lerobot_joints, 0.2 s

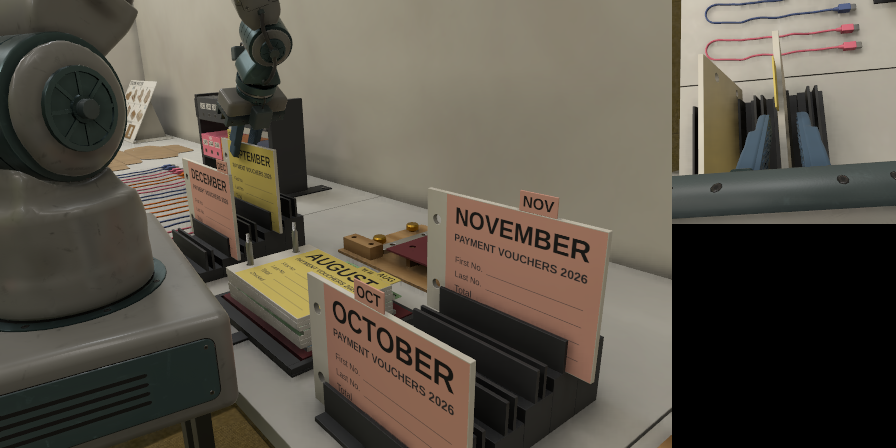R joints -35 30 11 114 53 26 80, 374 441 200, -7 54 -84, 99 13 0, 24. Torso joints 560. Base. Camera 73 -509 364, 43 85 -31, 88 -47 -5
{"j1.pos": -35.5, "j2.pos": 29.5, "j3.pos": 10.8, "j4.pos": 113.6, "j5.pos": 52.7, "j6.pos": 26.3, "j7.pos": 80.5, "grip.pos": 21, "t1.pos": 559.5, "forward.pos": 0.0, "left.pos": 0.0, "turn_left.pos": 0.0}

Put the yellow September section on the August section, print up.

{"j1.pos": -35.4, "j2.pos": 29.7, "j3.pos": 11.0, "j4.pos": 113.7, "j5.pos": 52.9, "j6.pos": 26.0, "j7.pos": 80.1, "grip.pos": 21, "t1.pos": 559.5, "forward.pos": 0.1, "left.pos": 0.0, "turn_left.pos": 0.0}
